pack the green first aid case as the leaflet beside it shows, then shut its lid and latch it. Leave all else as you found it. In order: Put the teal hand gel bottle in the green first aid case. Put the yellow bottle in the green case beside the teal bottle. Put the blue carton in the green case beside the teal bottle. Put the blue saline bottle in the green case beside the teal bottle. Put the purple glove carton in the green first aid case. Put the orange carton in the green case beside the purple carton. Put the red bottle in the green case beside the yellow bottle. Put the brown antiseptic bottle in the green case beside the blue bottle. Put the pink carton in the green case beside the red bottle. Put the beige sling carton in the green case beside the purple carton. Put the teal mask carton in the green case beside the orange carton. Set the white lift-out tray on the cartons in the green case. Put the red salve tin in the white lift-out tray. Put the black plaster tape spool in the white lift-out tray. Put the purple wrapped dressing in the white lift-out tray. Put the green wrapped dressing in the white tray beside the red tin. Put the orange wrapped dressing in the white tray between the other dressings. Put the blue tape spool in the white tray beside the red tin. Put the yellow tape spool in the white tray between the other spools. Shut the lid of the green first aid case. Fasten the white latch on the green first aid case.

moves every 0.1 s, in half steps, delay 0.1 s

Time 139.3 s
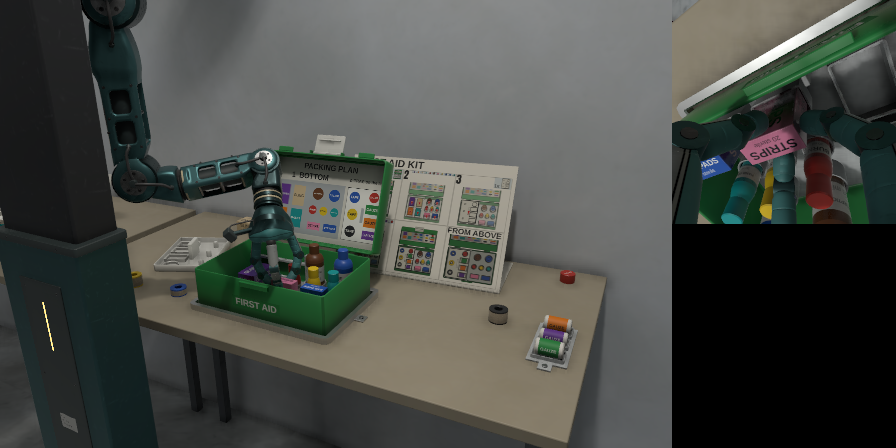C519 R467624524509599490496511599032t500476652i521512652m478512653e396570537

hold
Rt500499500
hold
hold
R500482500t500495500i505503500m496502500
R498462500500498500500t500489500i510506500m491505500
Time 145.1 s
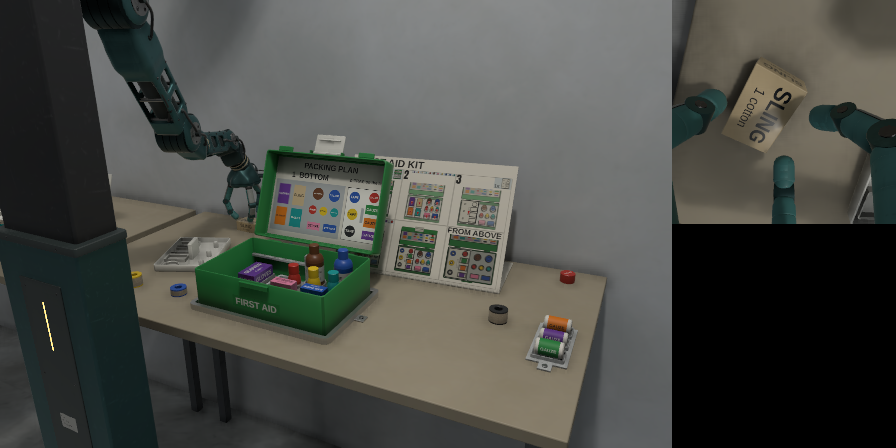C519 R429634661499600500447500415063t500443653i527516652m473516653e407555585

R500524500
R500516500
R500512500
hold
hold
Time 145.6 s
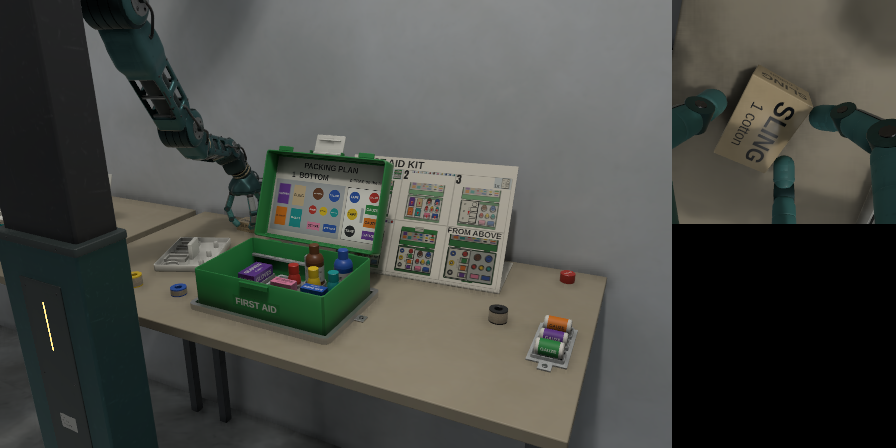C519 R429639661500600500447500415063t500443653i527516652m473516653e408553588

R500500500
hold
Rt500510500i497498500m504498500
hold
Rt500510500
Rt500508500
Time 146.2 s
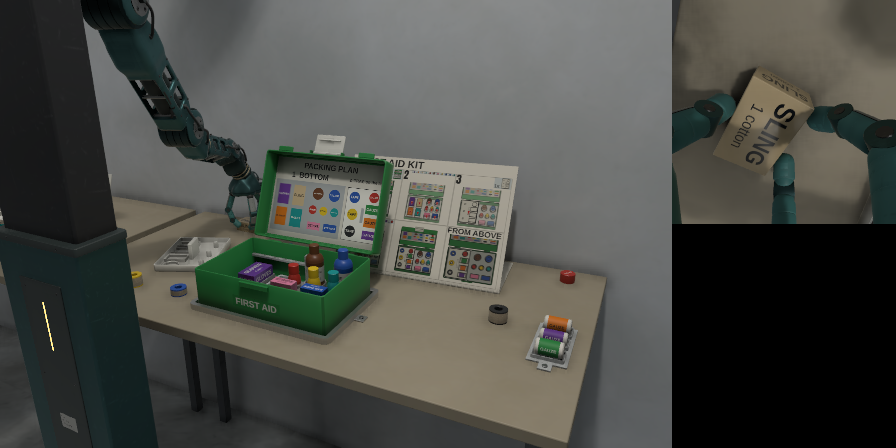C519 R429639661500600500447500415054t500451653i525514653m476514653e407553588

Rt500509499i498499500
Rm502499499
Ri496498499
Ri495497499
Ri495497498m503498498
Ri495497498
hold
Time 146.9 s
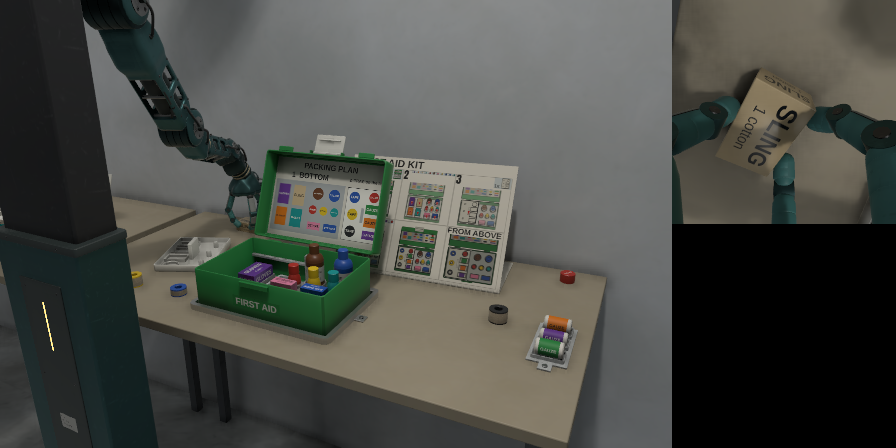C519 R429639661500600500447500415052t500454653i524514653m476514652e407553588

hold
R500484500
R500468500
R500454500
R500448500
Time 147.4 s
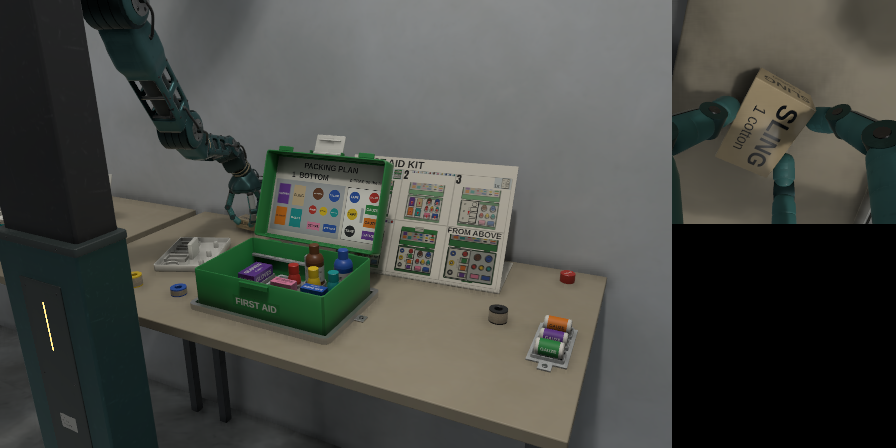C519 R429635661500600500447500415051t500454653i524514653m476514652e407556585

R500454498
R500464500
R500480500
hold
hold
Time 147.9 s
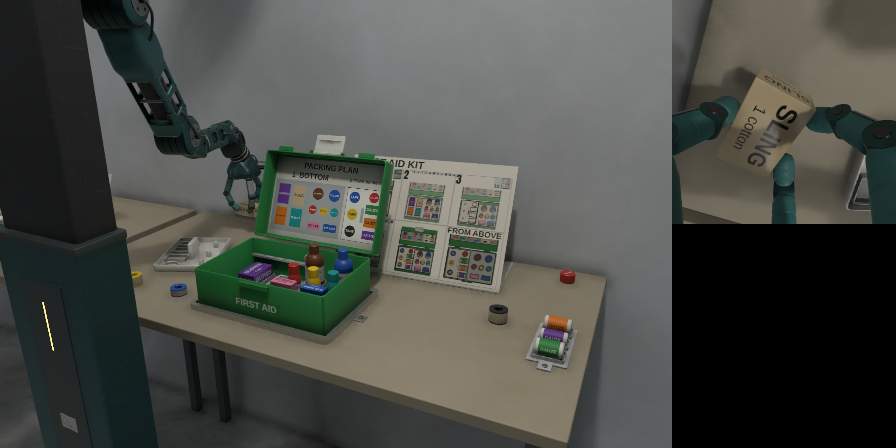C519 R429626661500600500447500415051t500454653i524514653m476514652e406557582

hold
B496500500
B484500502
B467500504
B454500506
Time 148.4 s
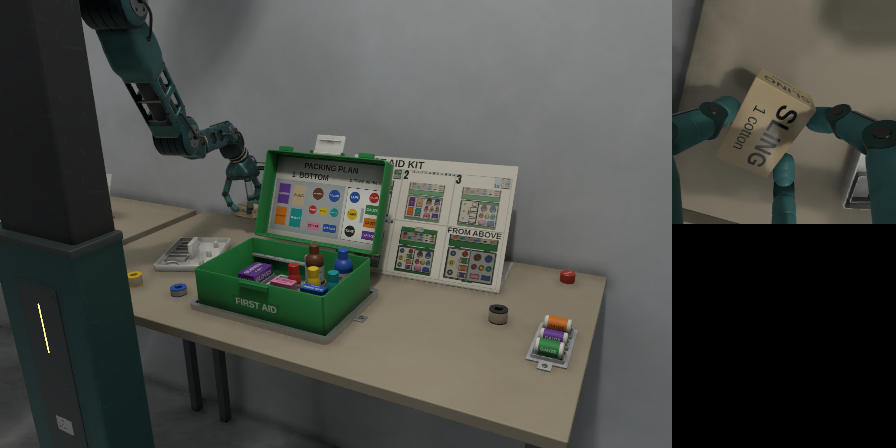C519 R427627657499600500447499415051t500454653i524514653m476514652e403557577

B449500506
B452500506
B463500505
B480500503
hold
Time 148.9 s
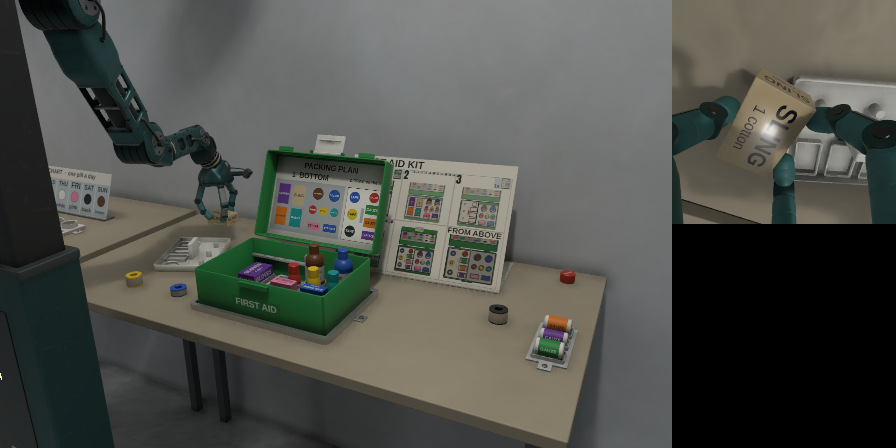C519 R413625637500600501449501414051t500454653i524514653m476514652e392557559

hold
hold
hold
hold
hold
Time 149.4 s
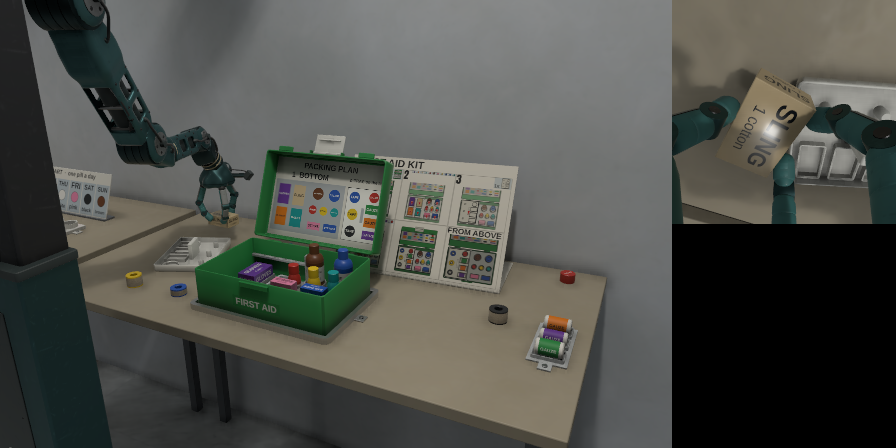C519 R413625638500600500449500414051t500454653i524514653m476514652e392557560

hold
hold
hold
hold
R503492479500506500500
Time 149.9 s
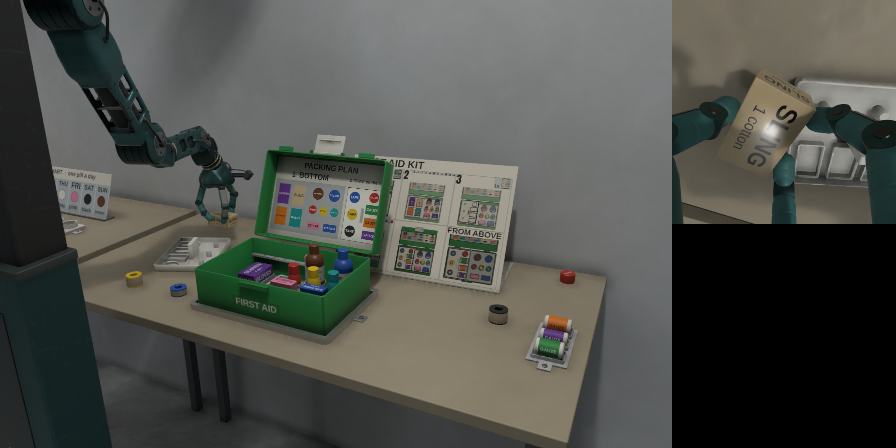C519 R414626639500600500448500414051t500454653i524514653m476514652e392557560

R507484456500512500500
R515476429498520500500
R520468410498526500500
R523464393498530500500
R526460382500532500500
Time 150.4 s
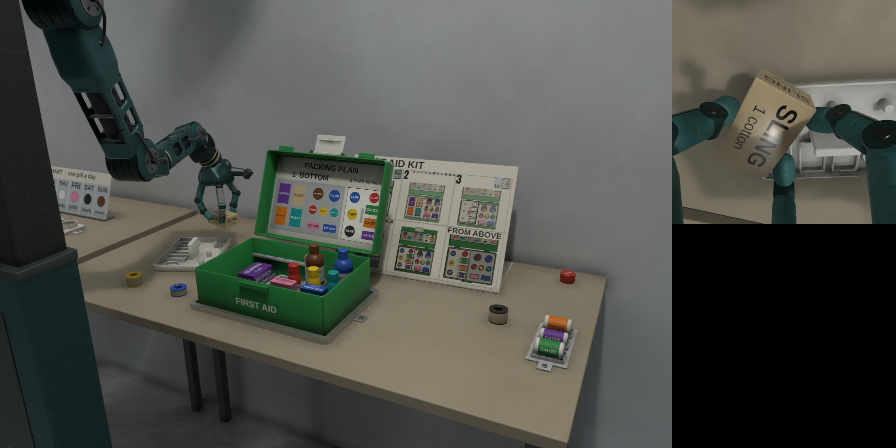C519 R417619620499600500434500425051t500454653i524514653m476514652e390565543

R529460378500534500500
R531460379498534498500
R537462380498534498500
R546466383496536501500
R557472389496540501500
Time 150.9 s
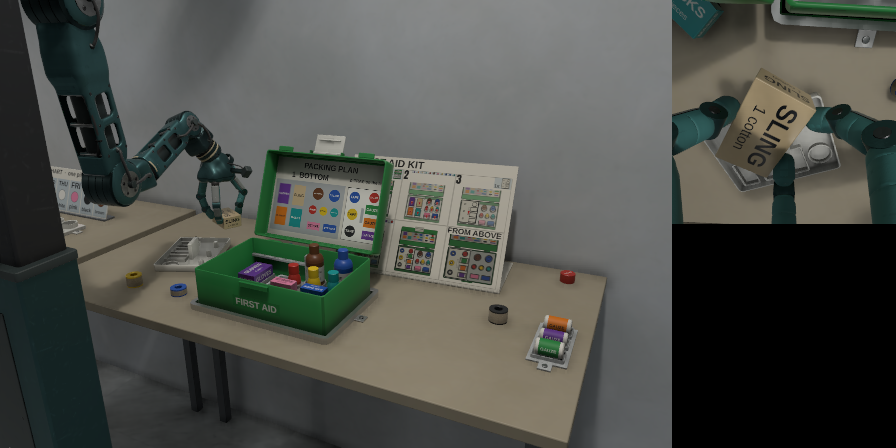C519 R426609589500600501414500449051t500454653i524514653m476514652e387570522

R569478398494546501500
R571486415494554501500
R570494434496562501500
R570502446498568500500
R571508450500570498500
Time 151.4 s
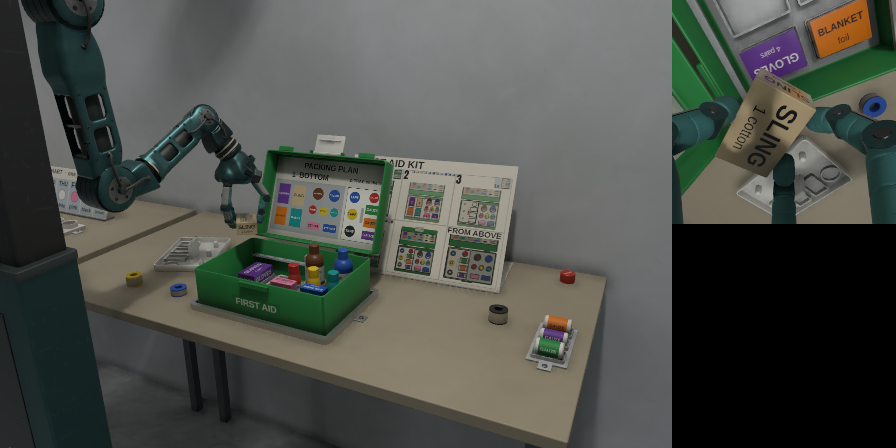C519 R444606569498600499400498496051t500454653i524514653m476514652e388570520

R570512454500568498500
R564518459498562498500
R554528469498550498500
R539540477498536498500
R520558489500518498500
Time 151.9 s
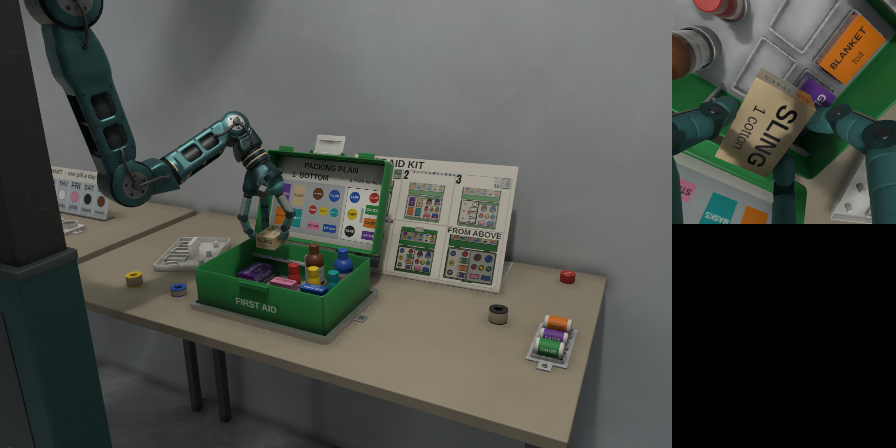C519 R458612559498600500411499545051t500454653i524514653m476514652e395569525

R506572497
R498572498
R498562500
R500548500
R500538500
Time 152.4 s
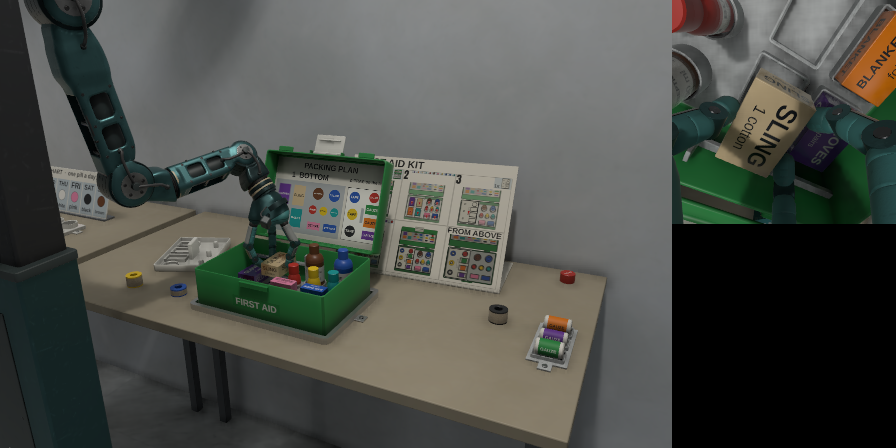C519 R459629559499600500411499546051t500454653i524514653m476514652e394569524

R500520500
R500506500
hold
hold
R500510498498502498500
R500520498495502497500
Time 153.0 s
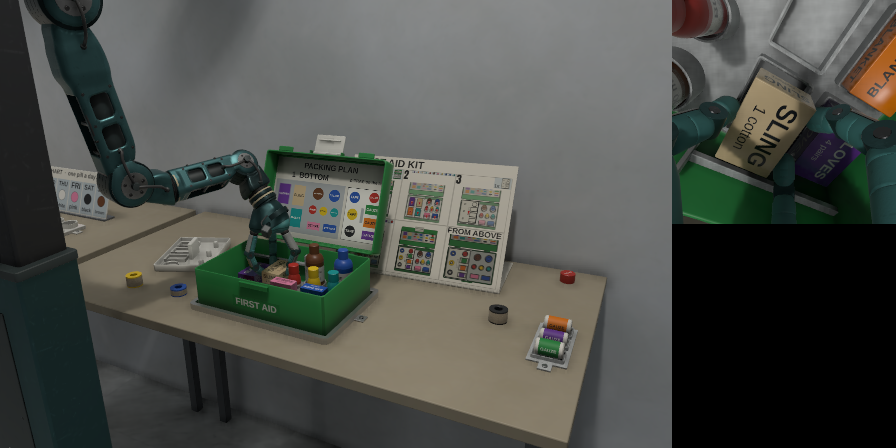C519 R459632558499600499412500547051t500454653i524514653m476514652e394569524

R500524500
R500520500
R500516500
R500512500
hold
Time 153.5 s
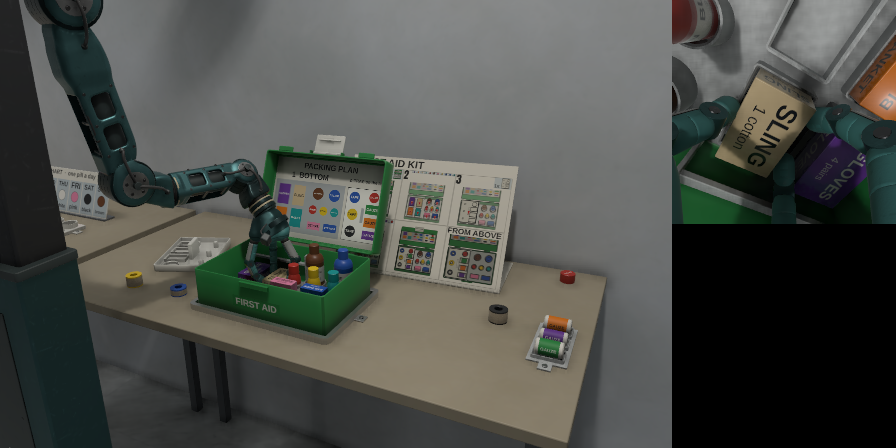C519 R459637558500600498412501547051t500454653i524514653m476514652e395569525

R500502500
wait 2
Rt500490500i503502500m497502500
hold
Rt500490500m498501499
Rt500495500m497502500
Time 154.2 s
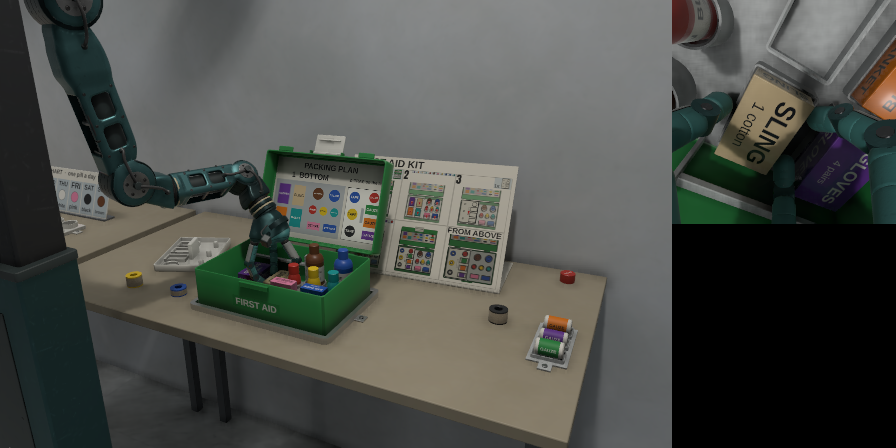C519 R459637558500600498412501547061t500444653i526515653m474515652e395569525

Rt500501500m498501500
hold
Rt500503500m499501501
hold
Rm500500501
Rm500500501
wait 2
R500480500t500510500i512507500m487507500
R500458500m485508499
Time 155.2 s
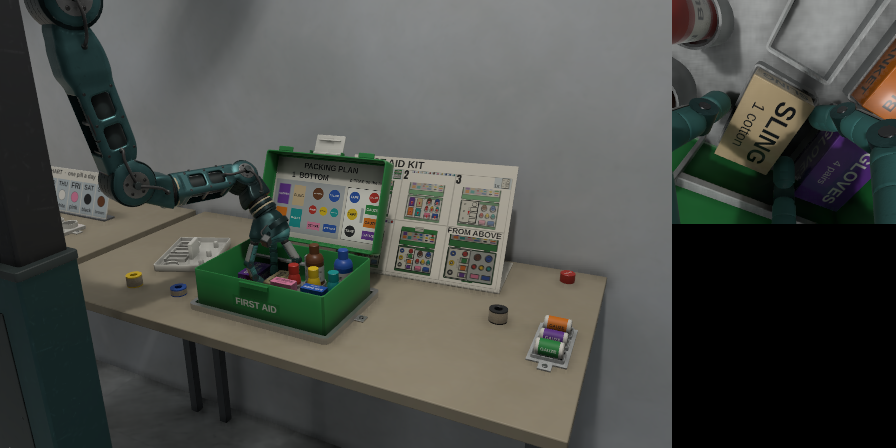C519 R459637558500600498412501547062t500446653i527516653m472516653e395569524

R500430500m489506499
R500412502
R496408503m501500500
R489416508504504501500
R471434523518514501500
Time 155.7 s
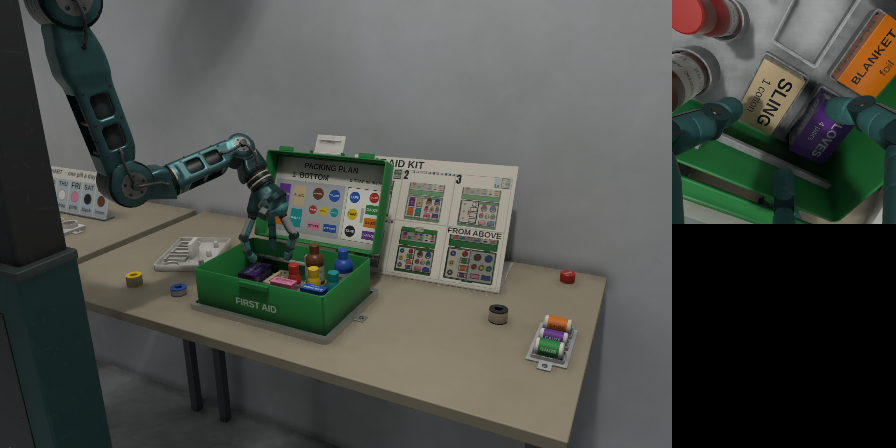C519 R459617559501600498412501547074t500455653i539522653m460523652e394569524

R453452536532528499500
R442470542540542500500
R442480544543554503500
R448488541541560505500
R455494538542562507500
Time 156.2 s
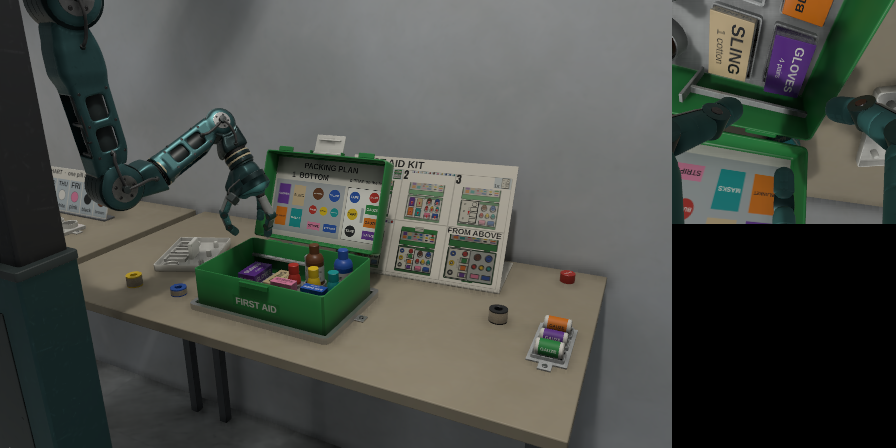C519 R447607569506596528433483572073t500455653i539522653m461523652e388570519

R459498537540562510500
R459500535538564512500
R461500537537564514500
R461504537537564516500
R464508538537564516500
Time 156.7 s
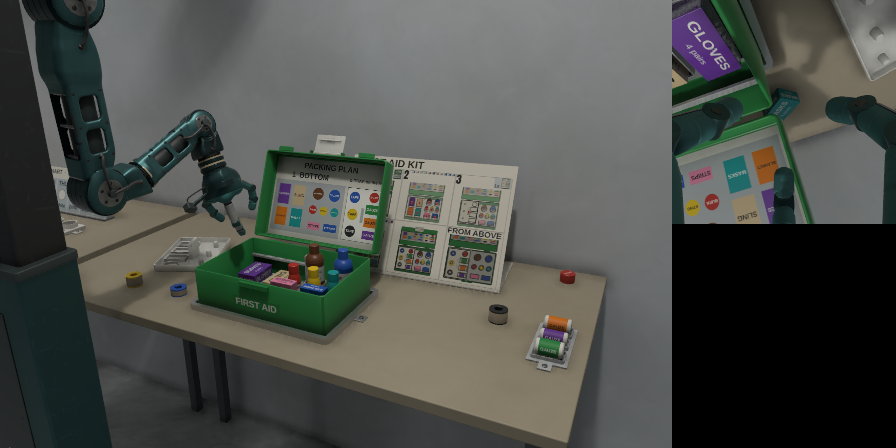C519 R436607579521583552482451585073t500456653i539522653m461523652e383570514

R468512540537562516500
R473520543539562516500
R477526544541560514500
R483530543541560516500
R489530542541558518500
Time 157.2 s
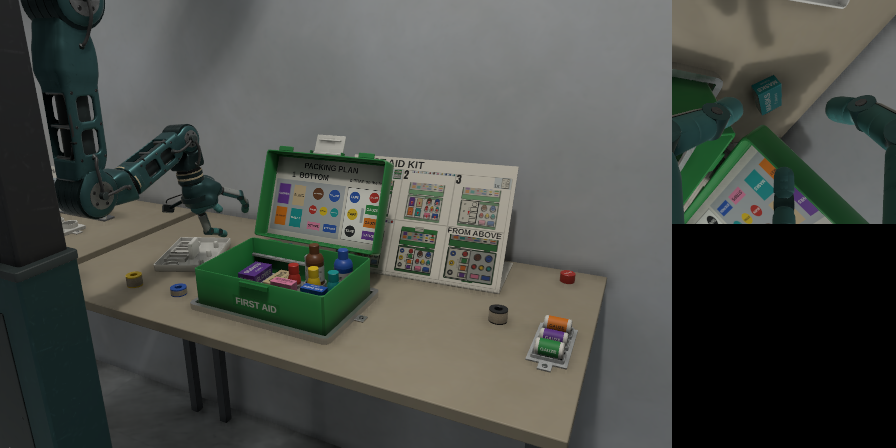C519 R429611590543567560532426559073t500456653i539522653m461523652e380570508

R496532537542556522500
R501532532542554524500
R507530529540550524500
R510526527536546524500
R512524524535542527500
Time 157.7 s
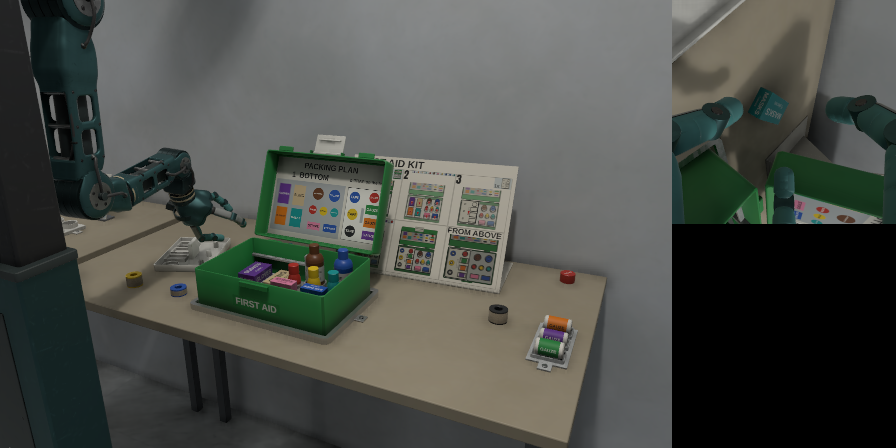C519 R429619599560556557565424507073t500456653i539522653m461523652e380570507

R514524522535538527500
R513524520532536525500
R513524520530534523500
R515526520528530520500
R518530521527526514500
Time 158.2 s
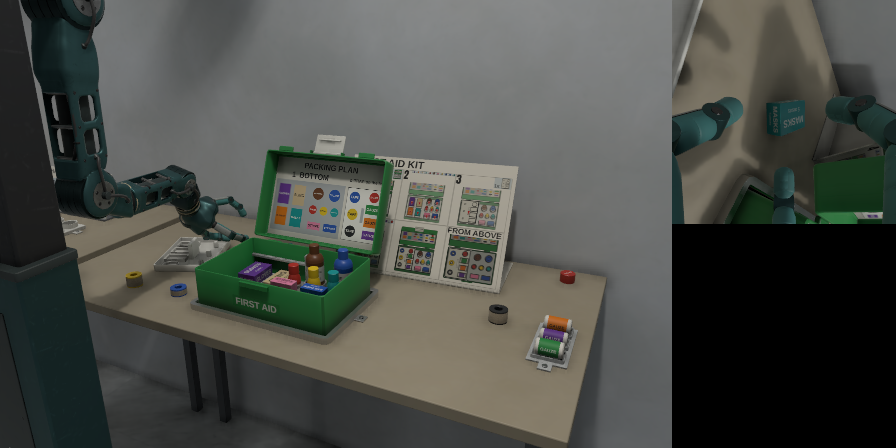C519 R432625605566555551575445464073t500456653i539522653m461523652e382570510

R520534521524522508500
R519532519521518505500
R518522511512518502500
R517510503506518501500
R516502499502516500500
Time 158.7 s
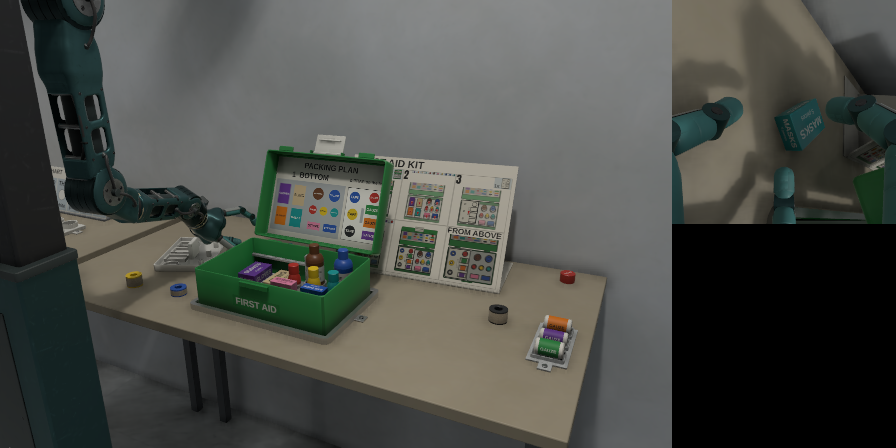C519 R438632609572550547568457441073t500456653i539522653m461523652e384570516

R516500497500514500500
R516498497500514500500
R514498498500514500500
R512500498500514500500
R512500498500512500500
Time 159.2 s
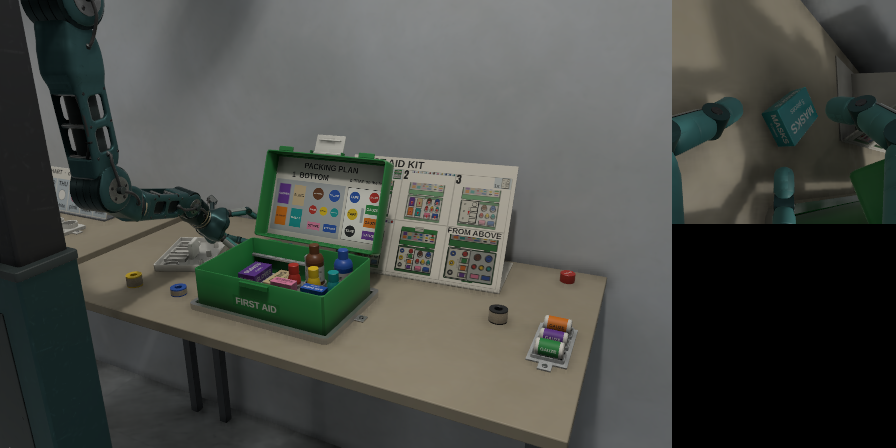C519 R442632608578550537560457432073t500456653i539522653m461523652e385570518

R512500498500510500500
R512498498500510500500
R512500498500512500500
R510500498500510500500
R510500498500510500500
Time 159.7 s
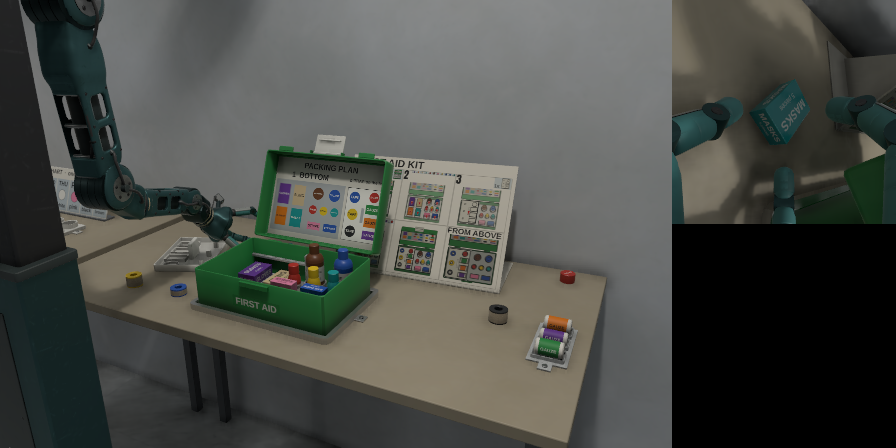C519 R445632607581550529553457427073t500456653i539522653m461523652e386570521

R508500499500508500500
hold
R502500500
hold
hold
R519506503498504498500
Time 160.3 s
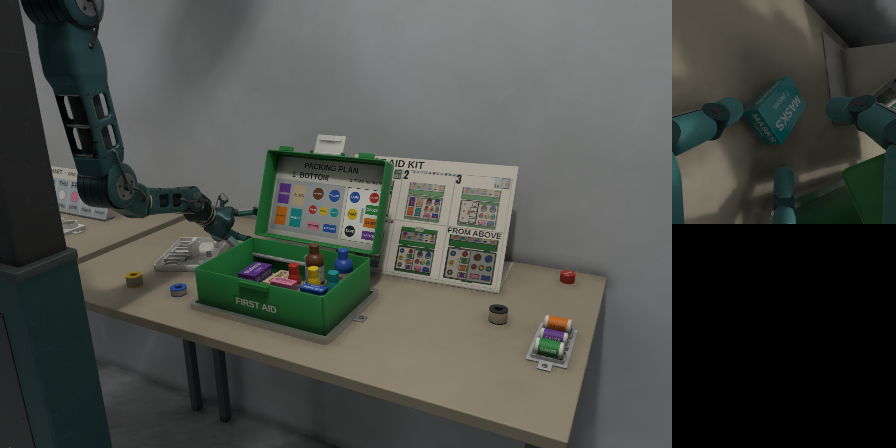C519 R446632607582550526550457424073t500456653i539522653m461523652e386570522

R535512506498506498500
R546518511
R547520513500502500500
R540516512
R532512509
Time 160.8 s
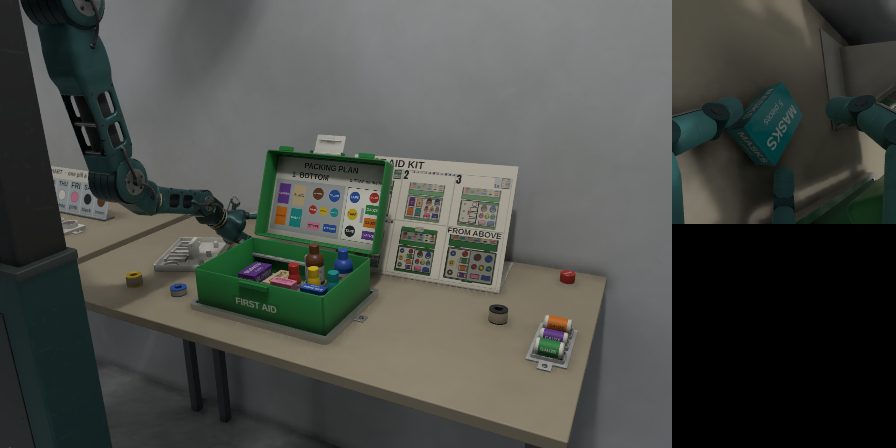C519 R456636609584550523547456423073t500456653i539522653m461523652e391569531

R523508506
R517506505
hold
hold
R500500500
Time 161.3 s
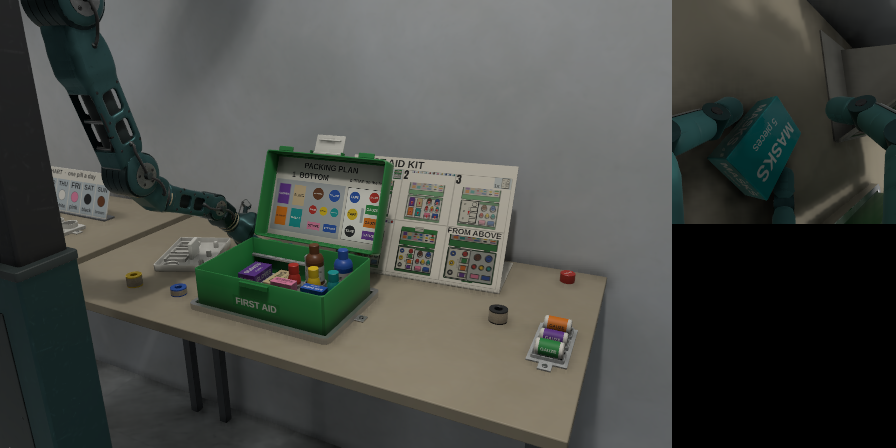C519 R461638611584550523547456423073t500456653i539522653m461523652e394568534

hold
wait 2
R498500502500498500500
hold
R498500502500498500500
R498500500500498500500
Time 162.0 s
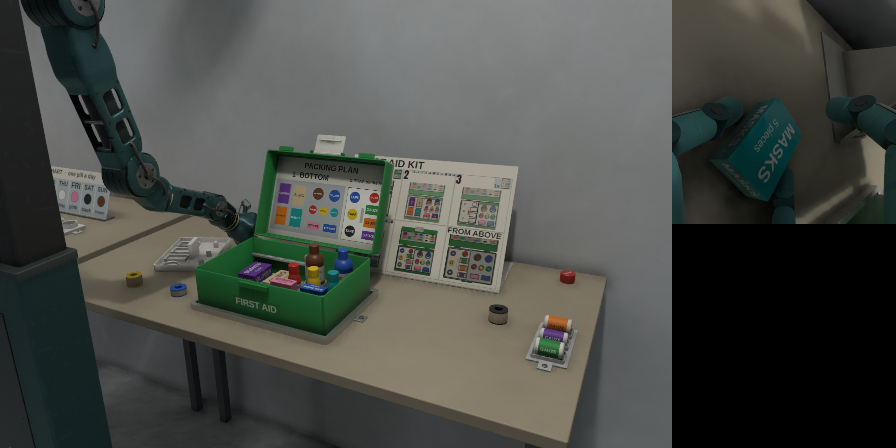C519 R460638611583550524548456424073t500456653i539522653m461523652e394567534

hold
R500500500
hold
Rt500509500m506497500
Rm504497501
Rm504497501
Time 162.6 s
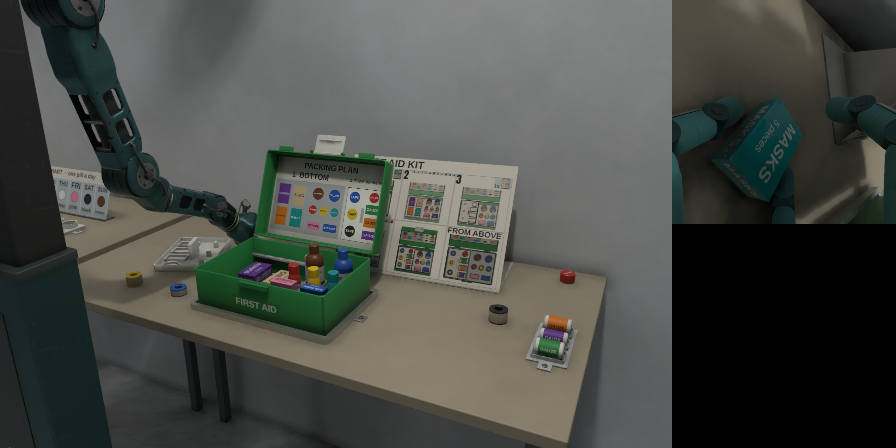C519 R460638611583550524548456424069t500460653i539522653m463521653e394568534

Rm505497501
Rm505497500
Rm506497500
Rm506497500
Rm506497499
